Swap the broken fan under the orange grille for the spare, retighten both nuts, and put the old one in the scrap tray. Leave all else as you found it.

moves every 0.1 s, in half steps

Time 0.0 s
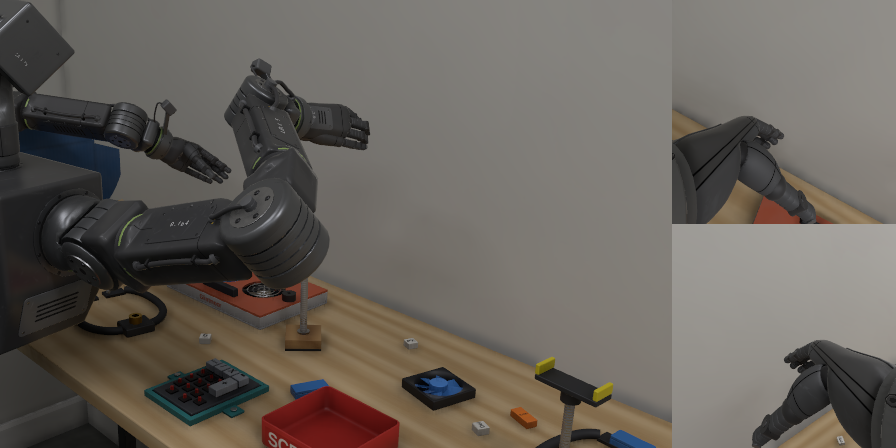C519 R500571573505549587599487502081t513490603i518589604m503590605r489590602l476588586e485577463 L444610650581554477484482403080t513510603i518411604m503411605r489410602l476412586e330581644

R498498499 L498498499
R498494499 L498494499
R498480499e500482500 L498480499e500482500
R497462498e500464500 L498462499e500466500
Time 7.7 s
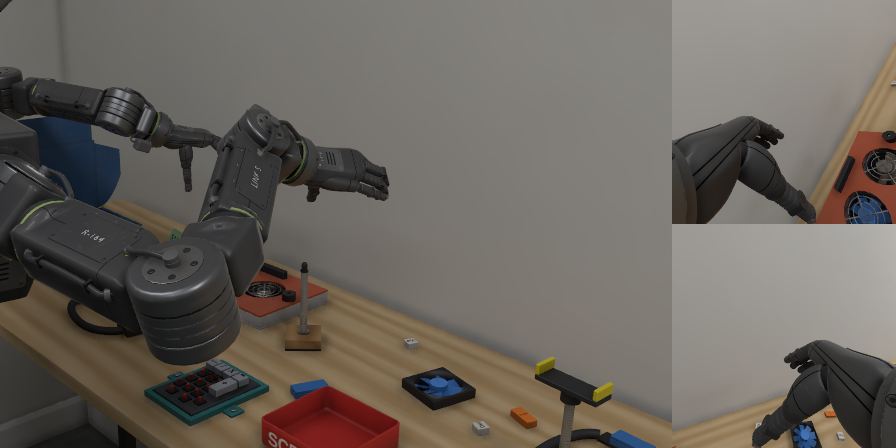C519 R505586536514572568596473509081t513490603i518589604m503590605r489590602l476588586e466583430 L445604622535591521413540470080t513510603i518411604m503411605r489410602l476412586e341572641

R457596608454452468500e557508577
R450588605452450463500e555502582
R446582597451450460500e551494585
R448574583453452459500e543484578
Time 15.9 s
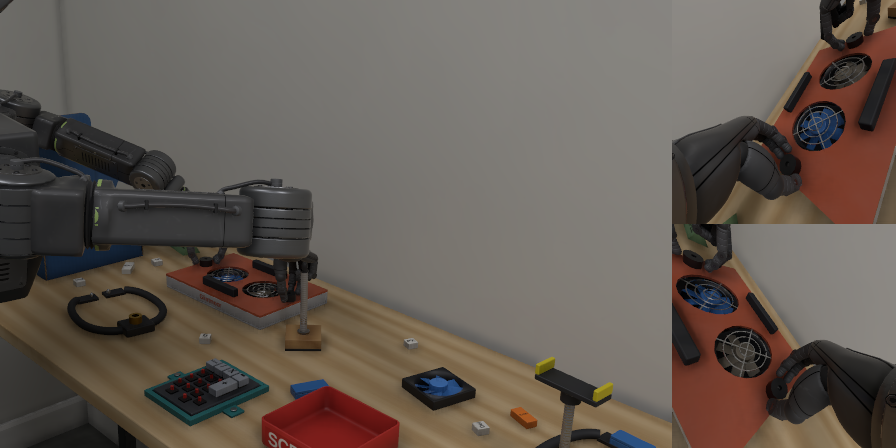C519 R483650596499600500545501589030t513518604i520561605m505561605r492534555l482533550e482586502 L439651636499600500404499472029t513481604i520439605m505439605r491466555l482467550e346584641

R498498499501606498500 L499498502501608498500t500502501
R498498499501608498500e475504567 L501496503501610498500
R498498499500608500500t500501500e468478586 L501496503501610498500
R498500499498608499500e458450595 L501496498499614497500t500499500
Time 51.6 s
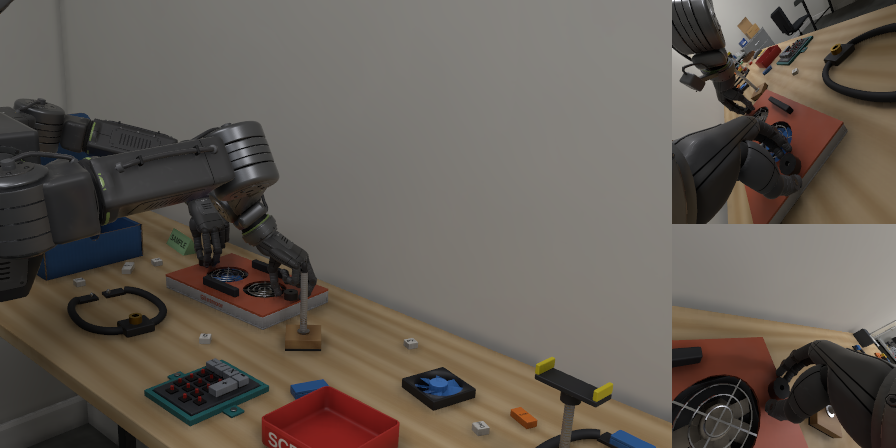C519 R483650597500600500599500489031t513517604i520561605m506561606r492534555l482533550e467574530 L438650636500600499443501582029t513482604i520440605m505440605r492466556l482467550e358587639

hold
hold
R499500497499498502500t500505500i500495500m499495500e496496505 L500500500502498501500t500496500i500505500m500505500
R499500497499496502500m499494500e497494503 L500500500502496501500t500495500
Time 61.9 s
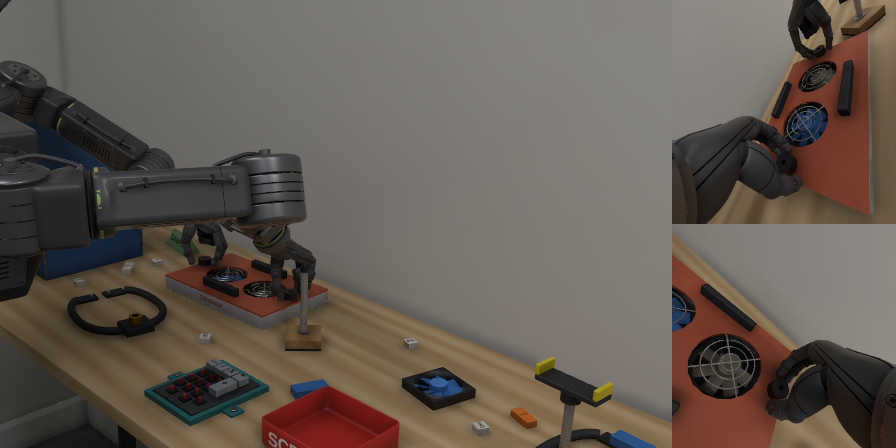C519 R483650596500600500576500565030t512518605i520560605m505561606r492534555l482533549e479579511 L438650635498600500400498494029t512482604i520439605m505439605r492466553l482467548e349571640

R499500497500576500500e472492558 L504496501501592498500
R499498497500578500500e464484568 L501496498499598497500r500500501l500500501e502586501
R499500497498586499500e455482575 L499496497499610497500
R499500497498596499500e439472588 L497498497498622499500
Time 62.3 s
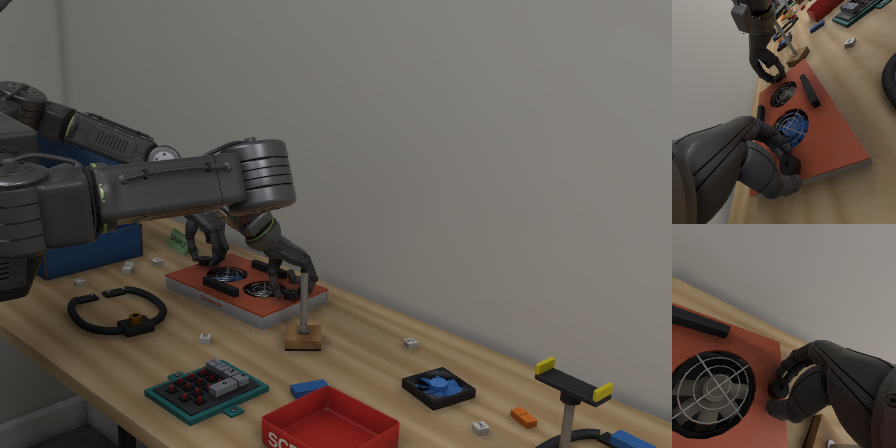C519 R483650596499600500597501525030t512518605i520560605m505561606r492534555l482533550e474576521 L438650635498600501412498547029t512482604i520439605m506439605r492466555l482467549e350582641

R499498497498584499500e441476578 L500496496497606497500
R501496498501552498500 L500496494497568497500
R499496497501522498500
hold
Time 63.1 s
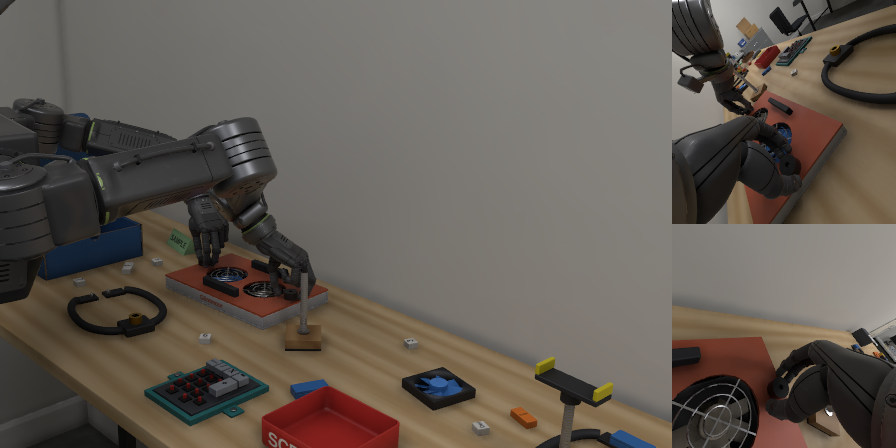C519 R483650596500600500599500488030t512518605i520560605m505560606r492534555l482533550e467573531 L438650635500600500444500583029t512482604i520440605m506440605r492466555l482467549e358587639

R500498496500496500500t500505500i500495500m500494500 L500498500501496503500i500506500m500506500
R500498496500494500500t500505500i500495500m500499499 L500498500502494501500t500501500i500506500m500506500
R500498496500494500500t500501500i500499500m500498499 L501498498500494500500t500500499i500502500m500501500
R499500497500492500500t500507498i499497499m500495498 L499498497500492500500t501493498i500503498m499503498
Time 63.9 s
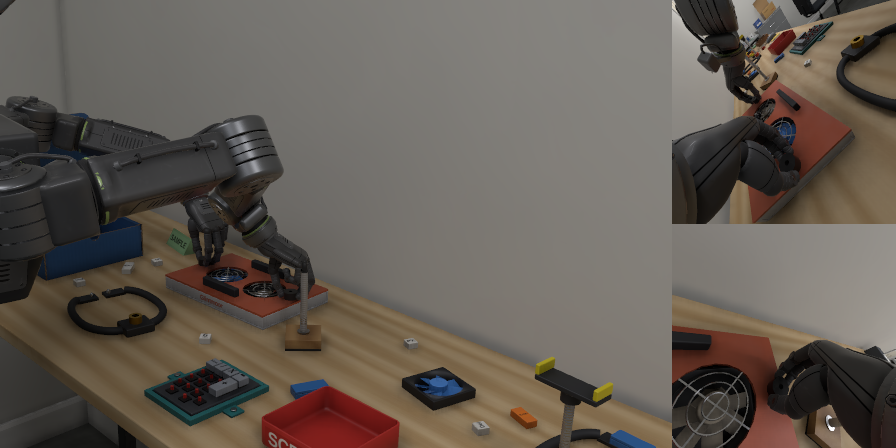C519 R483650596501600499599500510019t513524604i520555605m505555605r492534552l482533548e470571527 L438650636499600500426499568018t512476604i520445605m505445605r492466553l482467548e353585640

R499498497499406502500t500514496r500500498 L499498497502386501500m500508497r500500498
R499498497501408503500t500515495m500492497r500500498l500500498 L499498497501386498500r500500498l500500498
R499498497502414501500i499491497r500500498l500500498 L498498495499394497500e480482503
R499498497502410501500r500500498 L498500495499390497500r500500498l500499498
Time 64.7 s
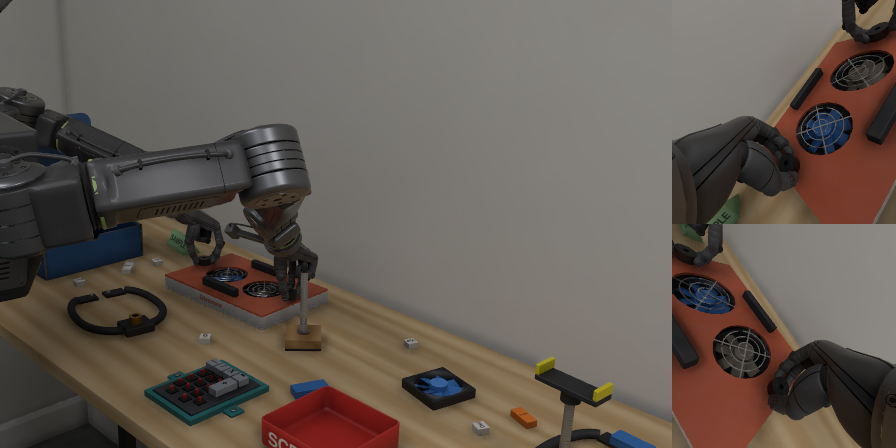C519 R483650596500600498534502594018t513524604i521555605m505555605r492534548l482533544e480570508 L438650635499600500419499441018t511476604i520446605m505445605r492466549l482466544e349583640

R500498500502408501500e511564476 L501498498503380499500t504486496r500499499l500499499e592488488
R500498500502410501500 L501500496502384501500e615458479
R501498498502404501500 L501500496501378503500e642408457
R501498496502398501500 L499500497501372503500e658384433
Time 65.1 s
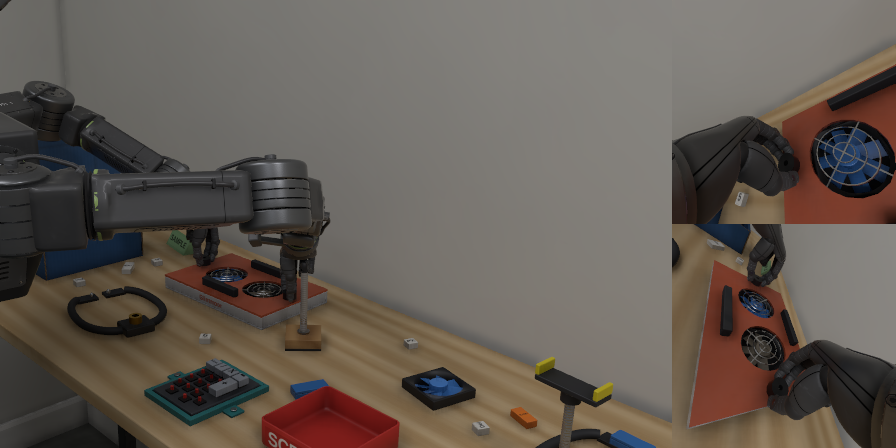C519 R483650596500600498482502598019t513523605i520554605m505553605r491535547l482534543e482581504 L438650635500600499475499403018t511476604i520446605m505444605r492466548l482465543e366577637

R499498497504418501500i499493498m500494498r500501499l500501500 L497496501504396501500t505487496r499499499e625406436
R499498497503450503500 L497496501504438501500
L498496499
hold
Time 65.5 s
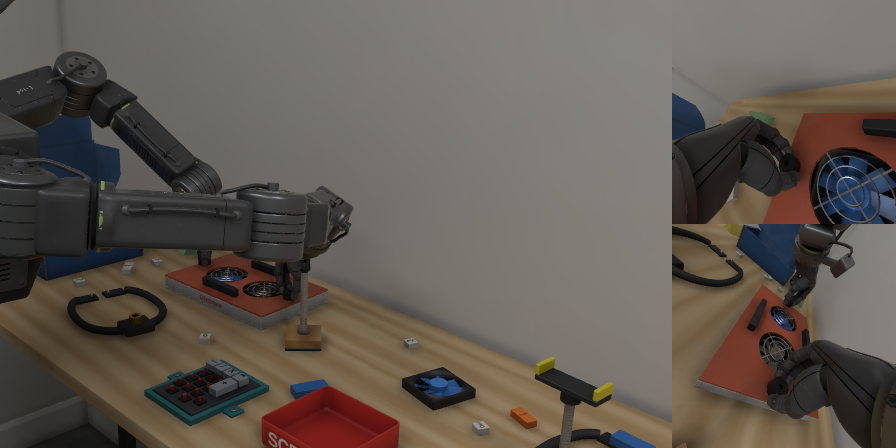C519 R483650596499600500448499585019t514524604i520555605m505554605r491536547l482535543e480589508 L438650635501600501520500402018t512477604i520446605m505445605r491465547l482465543e381565630

hold
R496498499501502498500t499513496i499493498 L500498496t502487497i498507498m500506498r500499500
R496498499499504497500t499505498i500497499m500497499 L500498496499502502500t501495499i499503499m500503499e509492493
R496498499499506497500t500499500i500501500m500501500 L498498495499506502500t500501500i501500500m500500499r500501500e510486491
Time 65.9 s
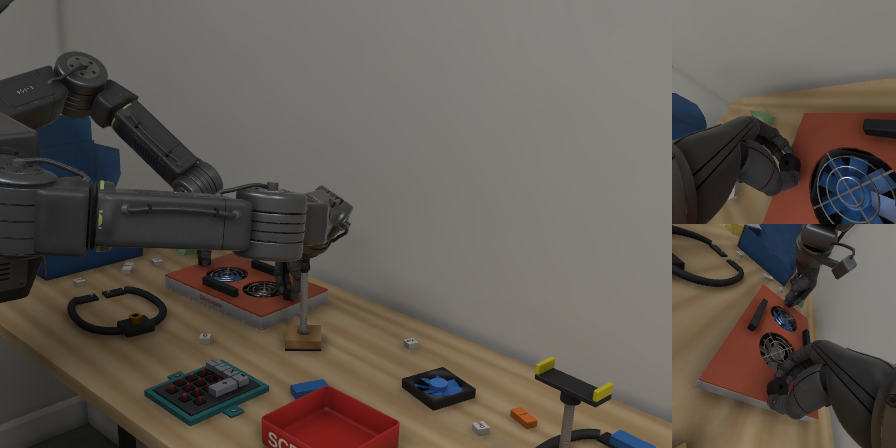C519 R483650596500600500448500585019t513523605i520555605m505554605r491536547l482535543e480589507 L438650635500600500520500402018t513476604i520445605m505445605r491464547l482465543e382564629

R499498497500512500500 L498498495499512502500i500499500m500499500r500501500e507482492
R499498497500530500500t500499500i500503500m500502500 L500498496500530500500t500502500i500499500m500499500
R499498497500552500500t500499500i500503500m500503500 L499498497500552500500t500503500i499499500m500498500
R498498499501572498500t500496500i500505500m500505500 L499498497500580500500t500504500i500497500m500497500e445498528
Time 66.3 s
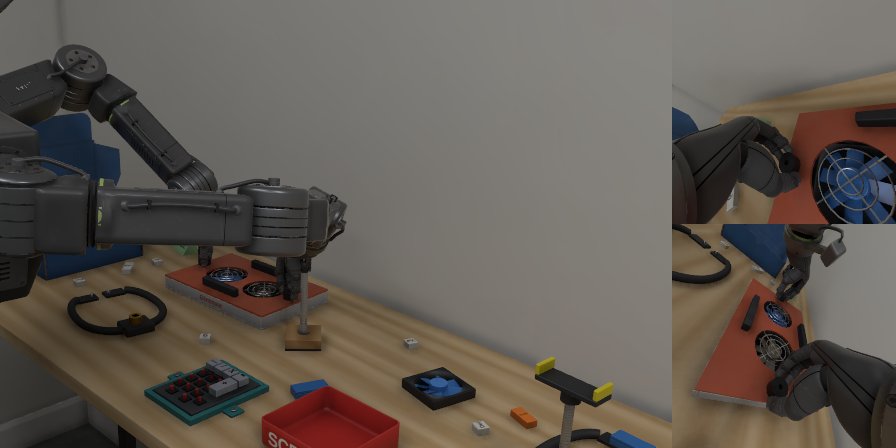C519 R483650596500600499462501592024t513521605i520558605m505556606r491536547l482535543e481586505 L438650635499600500505500400023t513479604i520442606m504442606r491465547l482465543e381561629

R498498499501586498500i500503500m500505500r500498502l500500502 L499498497498602499500i500497499m500497499e410522545
R497498497500592500500r500499505l500498504e499426508 L497500497498616499500e383550555
R493498497499594502500r500499504l501497504e497462507 L496500499498618499500i500499500m500499500r500500501l500500501e372568552
R494498498502596501500t499500500l501498504e496498509 L495498502501622498500e374568540
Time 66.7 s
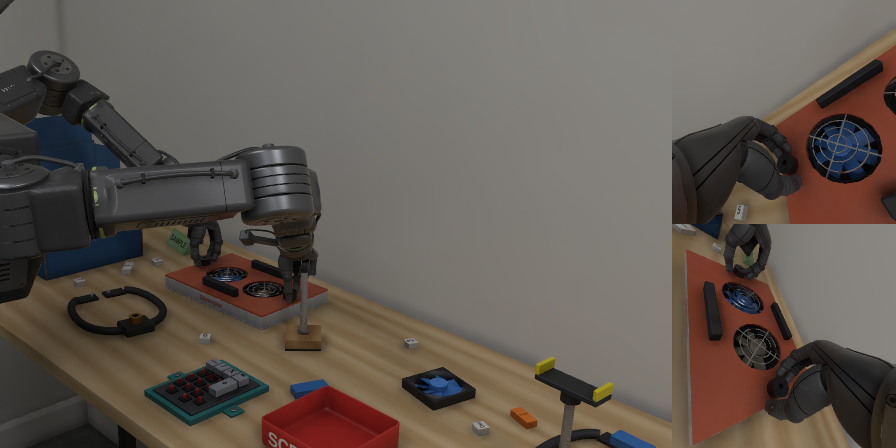C519 R483650596500600498512502599031t513518605i520560605m505561606r492534551l482533546e481575505 L438650634498600499445498416029t513481604i520440605m504439605r491465547l482465543e364567637

R498498499503604499500r500501503l500500502 L497498503501628498500r500500501
R502496501503604497500l500500502 L497498501499628497500r500500502l501502502e425522512
R502496501503594497500r500500503 L498498499499616497500m501500500r500501505l501502505
R500498500503582499500 L499496502499600497500l500501503e489492500
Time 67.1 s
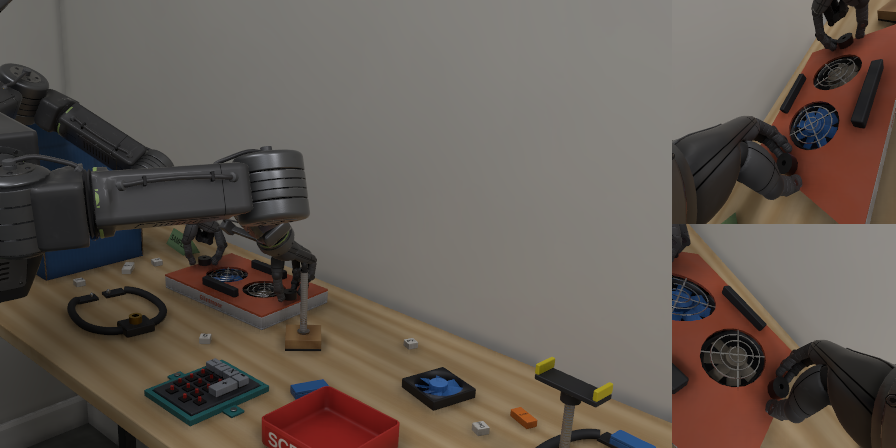C519 R483650596500600499565501576031t512518605i520560605m505561606r492535554l482533549e480577509 L438650634497600500403497475029t513482604i520440605m505439605r492466550l482466545e350572640

R500498500501574498500l501500501e481508546 L503496503499590497500r500500502l500500503e497514501
R501500498500576500500r500499501e475500555 L504496501499590497500r500500502e492558504
R499500497500578500500l500500501 L503498499499598497500
R499500497500586500500e461492571 L498498499499608497500l500500501
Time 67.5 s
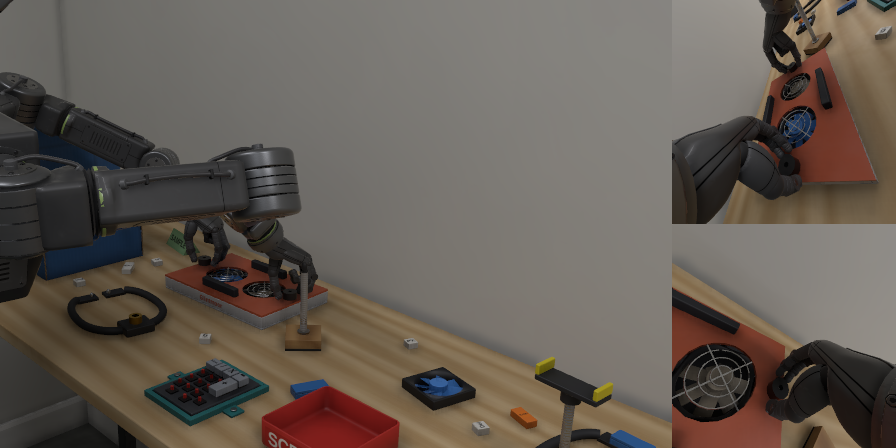C519 R483650596500600500591500541031t512518605i520560605m505561606r492534555l482533550e477578517 L438650635498600501404497528029t513482604i520440605m505439605r492466554l482466548e348578641

R499500497498594499500e444476586 L499496497496622499500r500500502
R499498497498590499500e437466588 L500496494497616497500l500500501
R499496497499562497500 L501496492497580497500
hold
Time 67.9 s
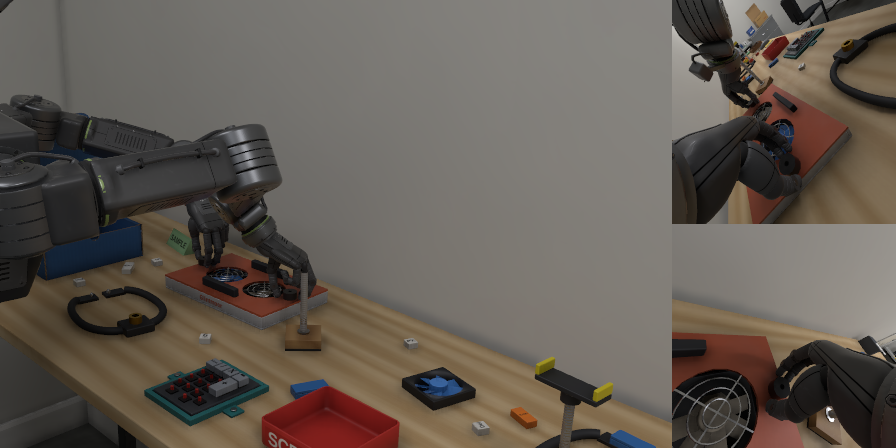C519 R483650596500600500600500492031t512518605i520561605m505561606r492534555l482533550e468574529 L438650635499600500440500580029t513482604i520440605m505439605r492466555l482466549e357586639

R500496496500510500500
L500498496502502501500l501501500
L499498497
hold
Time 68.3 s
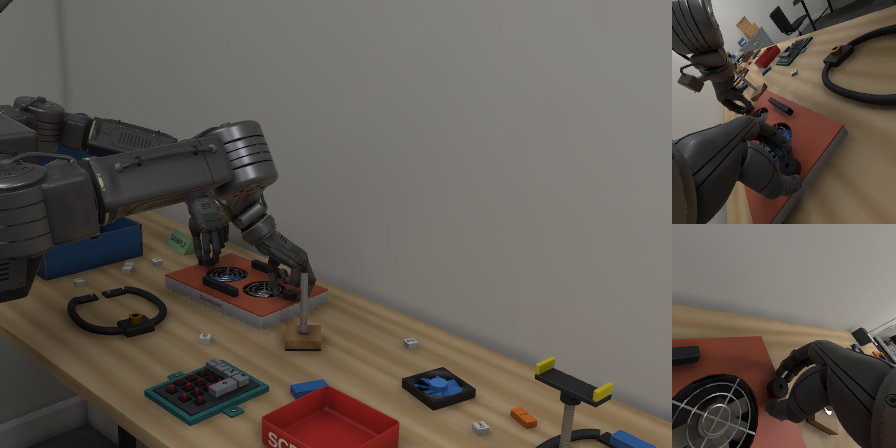C519 R483650596500600500599500488031t512518605i520561605m505561606r492534555l482533550e467574530 L438650635500600500443500582029t513482604i520440605m505439605r492466556l482467549e358586639

Ll500500501
Rt500502500i499498500m501498500 Lt500499500i500502500m500502500
R499498497500498500500t500506500i499495500m501494500 L500498500t500496500i500505500m500505500
R499498497500496500500i500495500e497494503 L499498502500498500500i500505500m500505500
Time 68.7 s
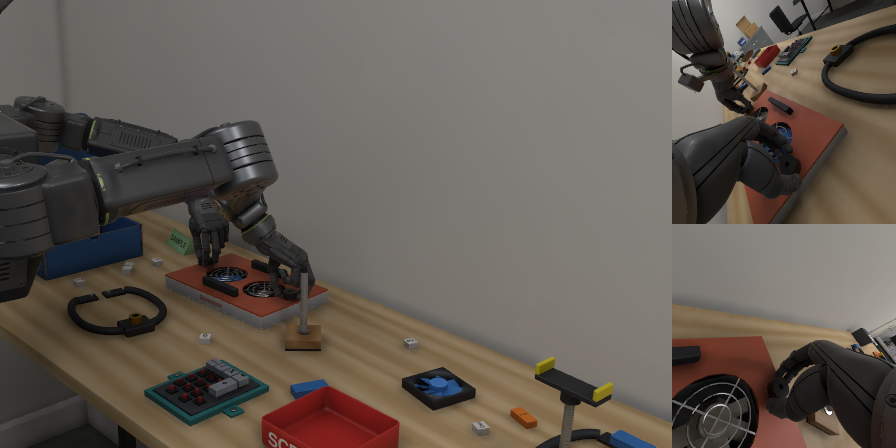C519 R483650596500600499599500488027t512520605i520559605m505559606r492534555l482533550e467574530 L438650635499600500443500582026t513481604i520442605m505441605r492466556l482467550e358586639

Rt500505500i500495500m500494500e497494501 L499498502500496500500t500496500i500506500m500505500
R499498497501494498500t500500499i500499500 L500498500500494500500t500501500i500506500m500505500
R499498497500494500500t501506498i499498499m499497498l501500499 L499500497500492500500t500499500i499502499m500502499
R499500497500492500500t501512497i499495498m499495497r500500498l501500498 L499500497500492500500t500493498i499504498m500504498r500500499l500500499
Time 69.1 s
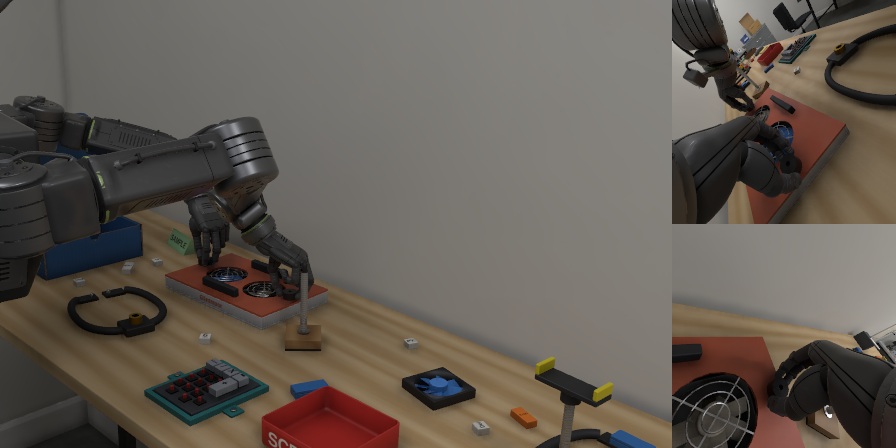C519 R483650596500600499600500492021t513522604i520556605m505556605r492533555l482533550e467572530 L438650635499600500441500580021t513479604i520445606m506445606r492466556l482467550e358586639

R499498497500486500500t501516496i499492498m500493497 L498500499500486500500t501486496i498506497m499506497r500500497l501500498
R499498497502480501500r500500497l501500498 L498498499500480500500t501485496i499507498m499507497
R501494498502470501500i499492498m500492497l501500498 L501494498500470500500i499508498l501500498
R501492498500462500500r500500498e515484478 L501492498503462499500r500500498l500500498
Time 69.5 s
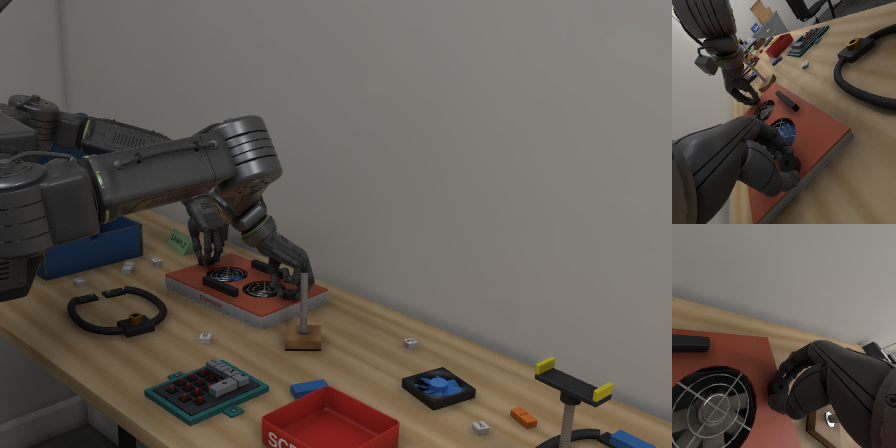C519 R483650596500600500600500505019t513524604i520556605m505555605r492533552l483533547e469572528 L438650636499600500431500572019t513477604i520446605m505445605r492466553l483467548e355585640

R501492498500442500500r500500498l500500498e525484462 L501492498502436501500r500500498
R499492497500422500500r500500498l500500498e540500440 L498492499502406501500r500500498l500500498
R498494495500410500500e545512431 L497494497502390501500
R498494493502410501500r500500498l500500498 L498492493501388498500r500500498l500499498e473456503
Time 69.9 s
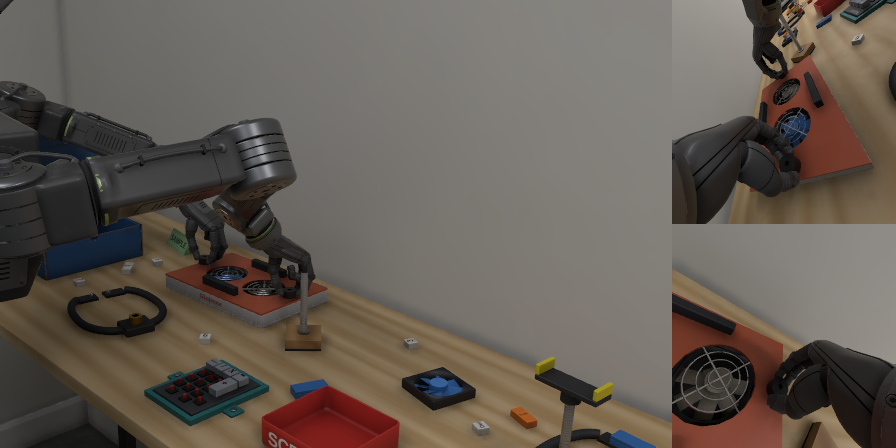C519 R483649596500600499588500547019t514524604i520556605m505555605r492533550l483533545e474570520 L438650636498600501404498528018t512477604i521446605m505445605r492466551l482467546e348580641

R500496494502414501500 L499494491501392498500e487478501
R501496496502412501500 L498496493499388497500e495508502
R499496497500406500500t498515496m500494498r500501499l500501499 L501496498501382496500t503486496r500499498l500499498e515516499
R499496497500402500500 L502494501501376496500
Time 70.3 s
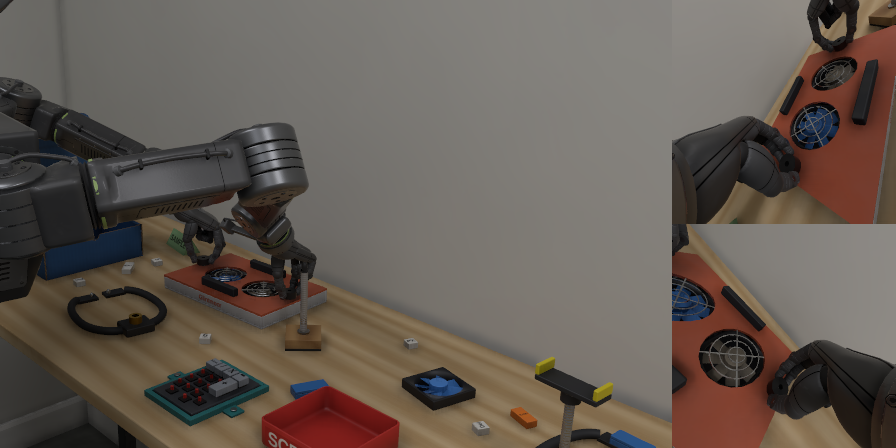C519 R483650596500600499553501585019t513524604i520556605m505555605r492534549l482533544e479570511 L438650635498600499407498464018t512477604i521446605m505445605r492466549l482466544e346578641

R500496496500402500500e514512469 L504492500503374497500
R503494499502404501500 L503494499503376499500e576512492
R502494501504406501500m500493497r499501499l500501499 L501496498503378499500r500499499e600490484
R502494501504406501500e510594478 L501500496502380501500e621458473
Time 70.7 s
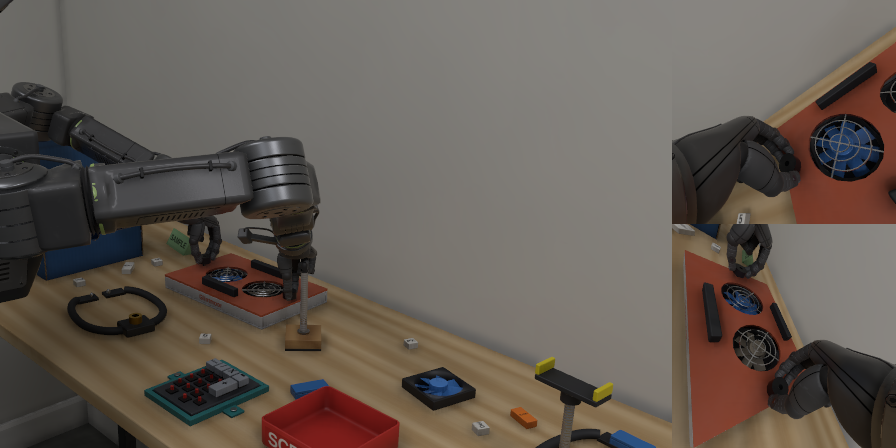C519 R483649596501600498499502600019t513524605i520555605m505555605r492535548l482534543e481573506 L438649635500600499454499411018t513477604i520446605m505445605r492465548l482465543e357580640

R500496500501400503500 L500500496501374503500e644416452
R500496496501400503500 L499498497503374503500e649398432
R497496497503424503500t500515495i499493498r500501499 L497492501505406504500e612420440
R497494497504458501500 L497490501504448501500
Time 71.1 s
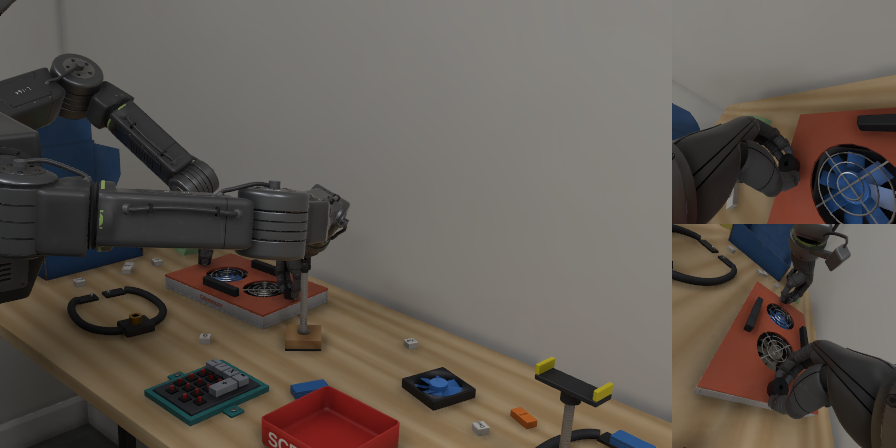C519 R483649596500600499453501588019t512524605i520555605m505555605r491535547l482535543e480588507 L439649635500600499512499401018t513477604i520446605m504445605r492465547l482465543e379566631

hold
hold
R496496499
L498498499
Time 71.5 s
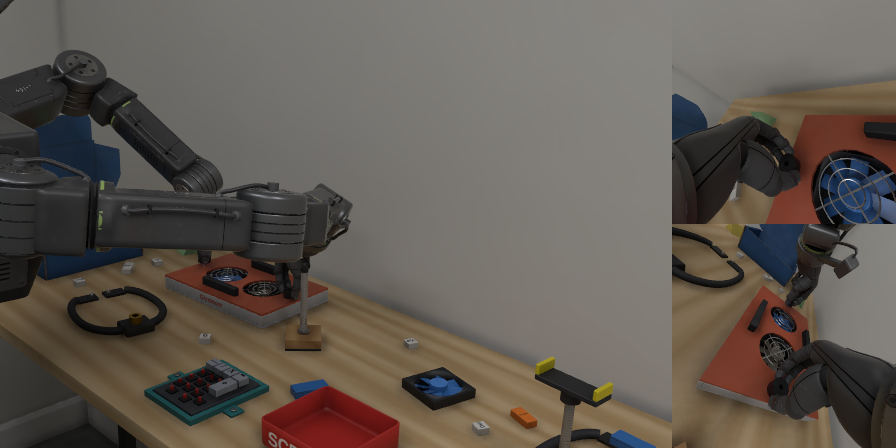C519 R483649596500600500448500585019t512524604i520555605m505555605r491536547l482535543e480589507 L438649636500600500520500402018t513477604i521446605m504445605r492465547l482465543e381564630

L498492499
L498484499e507484492
L497478497e508476490
L499478497e509474488
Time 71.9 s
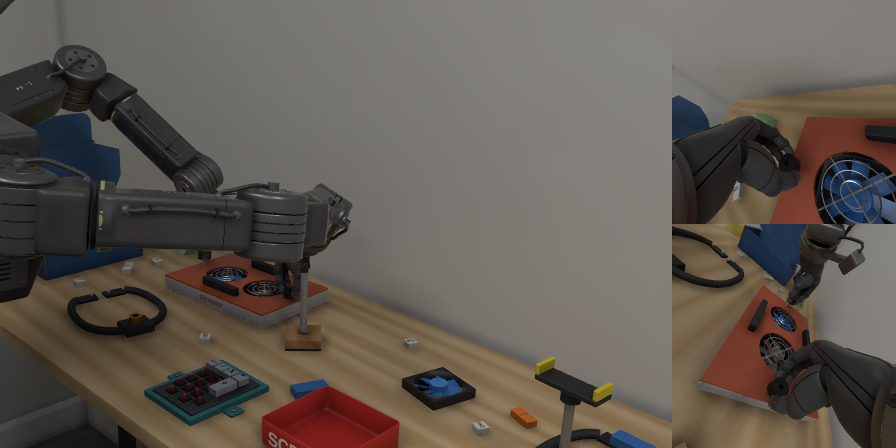C519 R483649596500600500448500585019t512524604i520555605m505555605r491536547l482535543e480589507 L438647635500600500520500402018t513477604i521446605m504445605r492465547l482465543e382562629

Le507486492
L498492499
Lt500487496i498508498m501507498r499499500
hold
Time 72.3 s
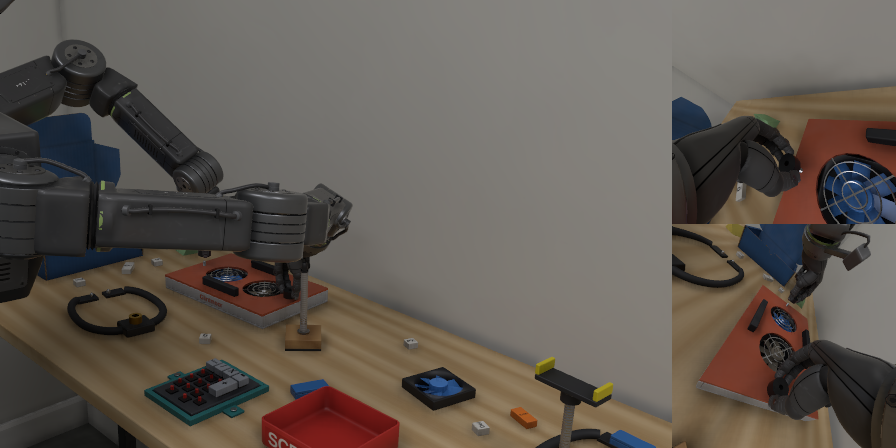C519 R483649596500600500448500585019t512524604i520555605m505555605r491536547l482535543e480589507 L438645635500600500520500402018t513477604i520446605m505445605r492464547l482465543e382559628

hold
R497500501t500508498i500496499m500496499
R499502502500504500500t501500500i500499500m500499500
R499502502500506500500t500499500i500501500m500501500
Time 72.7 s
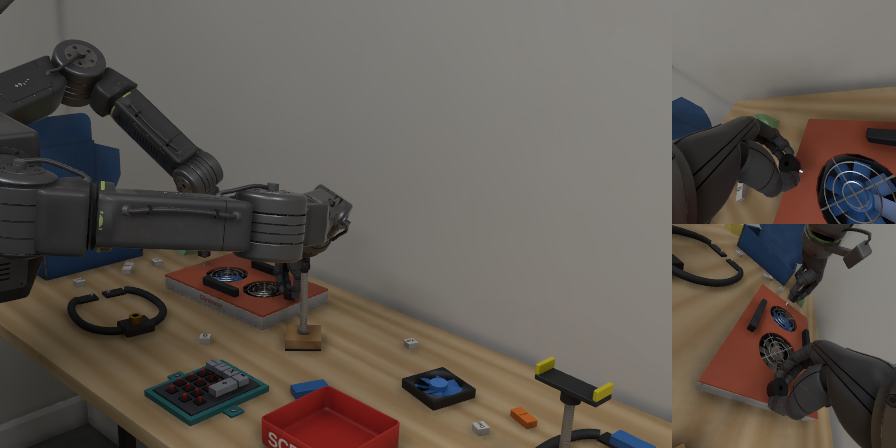C519 R483650596500600500449500586021t512522605i520555605m505555606r491536547l482535543e480589508 L438645636500600500520500402018t512477604i520446605m506445605r491464547l482465543e382559628

R499500502501512498500t500499500i500502500m500502500
R500500500501530498500t499499500i500503500m500503500
R500500500501552498500t500498500i500503500m500504500
R498498499500572500500t500497500i500503500m500504500
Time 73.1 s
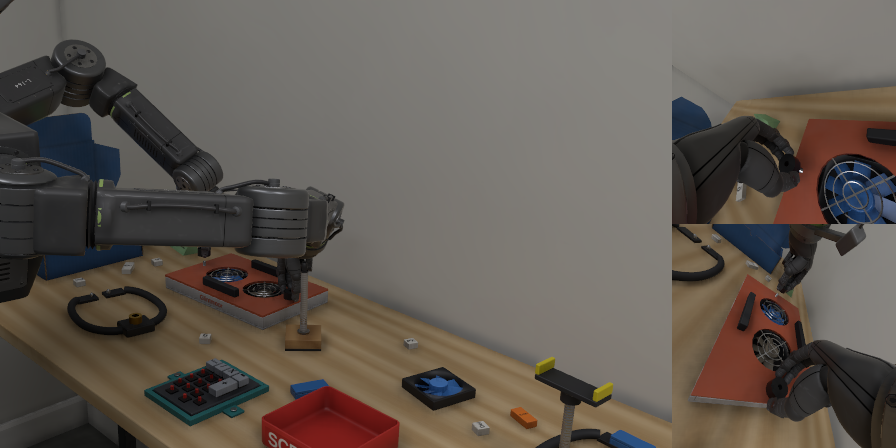C519 R483650597501600499467501594027t512519605i520558605m505559606r491536547l482535543e481587506 L438645636500600500520500402018t512477604i520446605m506445605r491464547l482465543e382559628

R496496499500586500500e507424494
R495498496502592501500e500424504
R495498496502596501500i500501500r500498502l501498502e498460510
R494500498502600501500r500499505l500499504 Lt502486496
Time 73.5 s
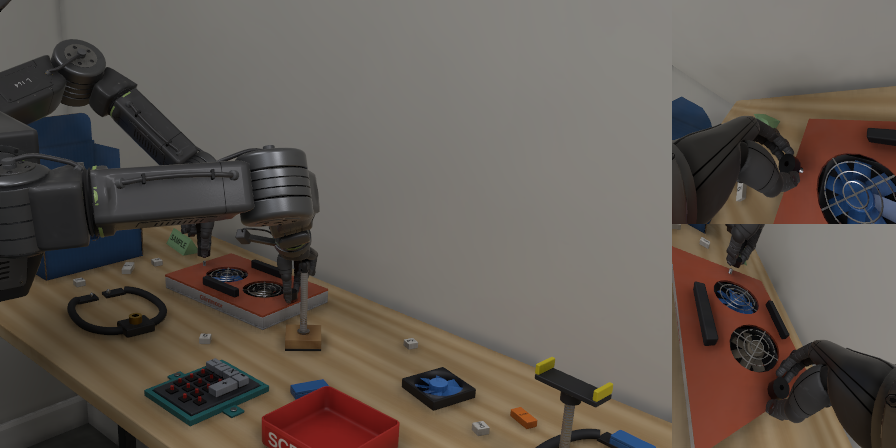C519 R483650596500600498519501598031t512517605i520560605m505561606r491534548l482534543e481576505 L438645636500600500520500402018t512477604i520446605m506445605r491464547l482465543e382559628

R500498500502612501500r500499504
R501496503503622499500l500500503
R499496502503632499500r500500504l501499504e474516565
R499496502501636496500e461502588
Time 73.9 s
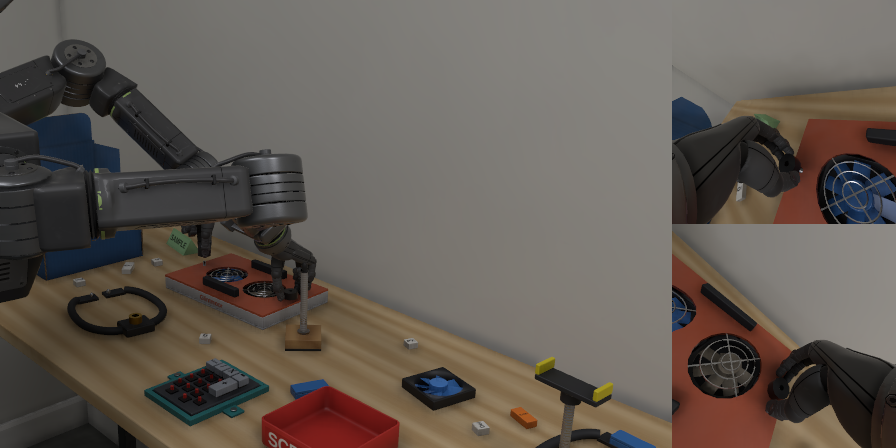C519 R483650596499600500578501562031t512517605i520560605m505561606r491534553l482533548e480578510 L438645635500600500520500402018t513477604i520446605m506445605r491464547l482465543e382559628

R498498499501636498500r500500503e443484607 Le503502499
R499498497499636497500e426470618
R497496497499608497500e431470598
R496494499499568497500r500500501
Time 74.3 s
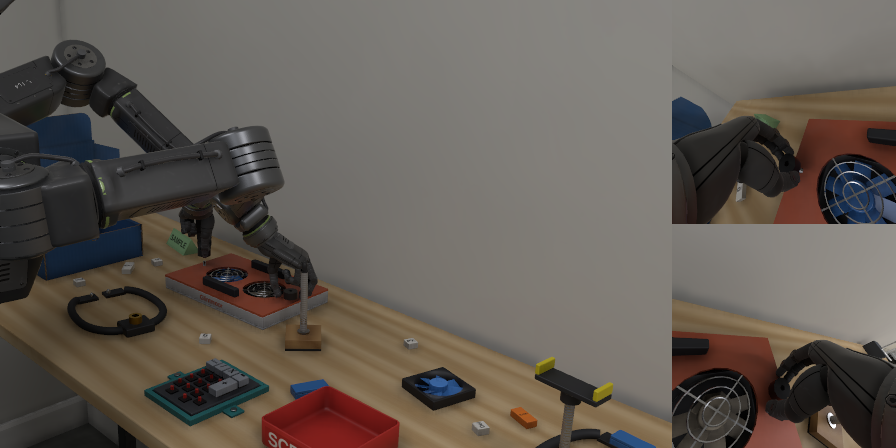C519 R483650597500600500600500495031t512517605i520560605m505561606r492534555l482532550e470575527 L438645636500600500520500402018t513477604i520446605m506445605r491464547l482465543e382559628

hold
hold
hold
Rt501502500m500499500
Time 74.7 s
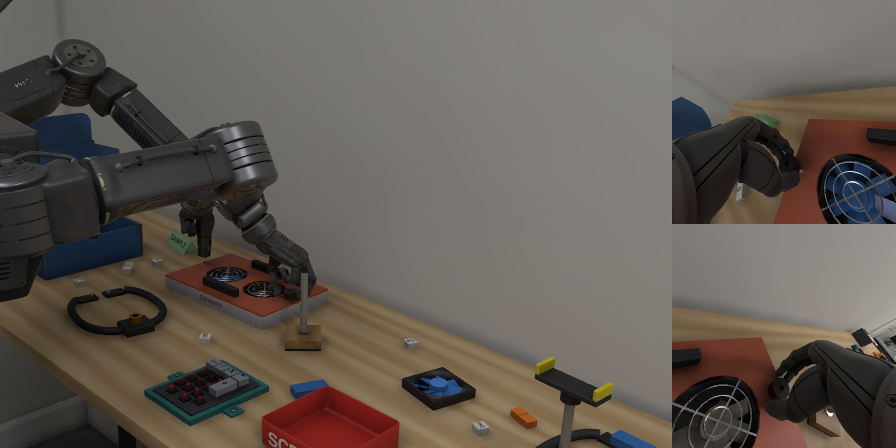C519 R483650597500600500599500488031t512517605i520560605m505561606r492534556l482532550e467574530 L438645636500600500520500402018t513477604i520446605m506445605r491464547l482465543e382559628

R500500496500498500500t501506500i500495500m500494500e497494503
R500500496500496500500e497492503
R500498496500494500500t500506500i500495500m500494500e498488499
R500498496500494500500t500501500i500495500m500499500
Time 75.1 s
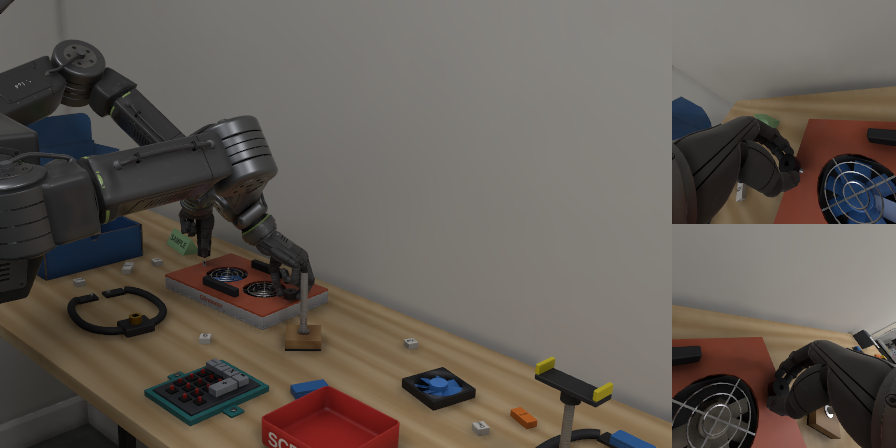C519 R483650596501600500600499490022t513522605i520556605m505556606r492534556l482532550e467572531 L438645636500600500520500402018t513477604i520446605m506445605r491464547l482465543e382559628

R499498497500494500500t500502499i500499500m500498499
R499498497500490500500t500508498i499497499m500495498r500500499
R497498497500472500500t501514496i499495498m500493497r500500497l500500498
R499498497500450500500t500512497l501500498
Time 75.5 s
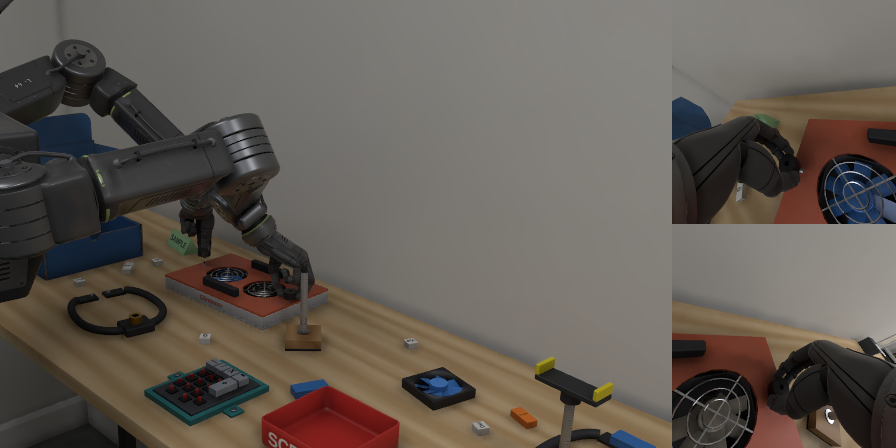C519 R483650596501600500600499500020t513523604i520555605m505555605r492534554l482532549e467571530 L438645636500600500520500402018t513477604i520446605m506445605r491464547l482465543e382559628

R499498497499418502500t500512497i499494499e544500440
R499498497499392502500m500493498r500500498l501501498
R499498497501374503500r500500498
R499498497502368501500t500512497i499494498r500500498l500500498
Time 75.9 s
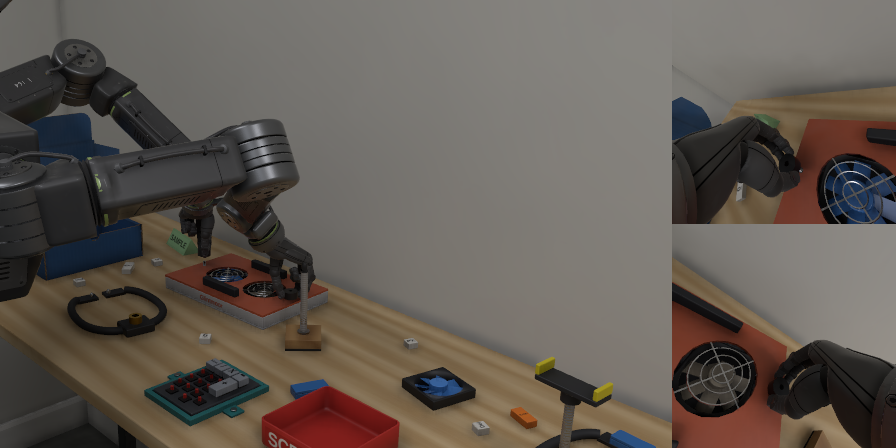C519 R483650596500600499581501558020t513523605i520555606m505555606r492534552l483533546e475570518 L438645635500600500520500402018t513477604i520446605m506445605r491464547l482465543e382559628

R499498497502370501500t500514496i499493498m500492497r500500498l500500498
R498500495500376500500t500516495r500500498e518490458
R497498497502388501500r500500498l500500498 Lt503486496
R498498499502400501500i499492498m499491497r500501498l500501498e512528474
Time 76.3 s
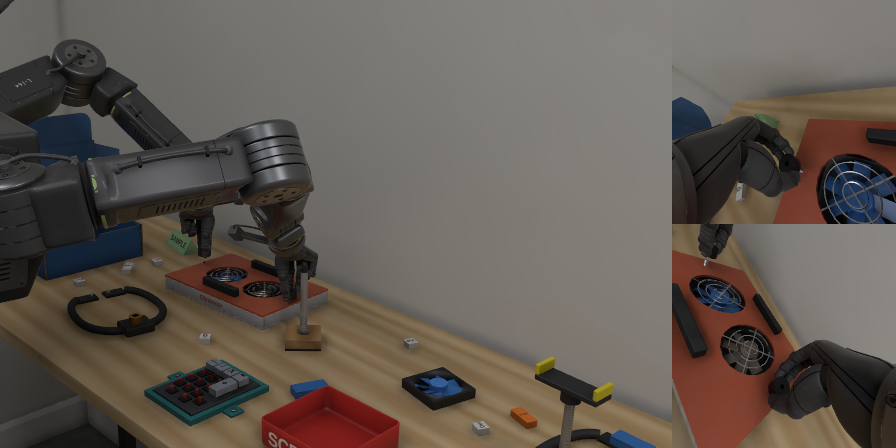C519 R483650596500600498530502595019t513524604i520555605m506556606r492534550l482533545e479569509 L438645636500600500520500402018t513477604i520446605m506445605r491464547l482465543e382559628

R499496502504408501500t500514496e517584466 Le503502499
R500498500502404501500e512630473
R503498499502390501500
R500498496502400501500t501516495i499494498m500493497r500501499l500501500
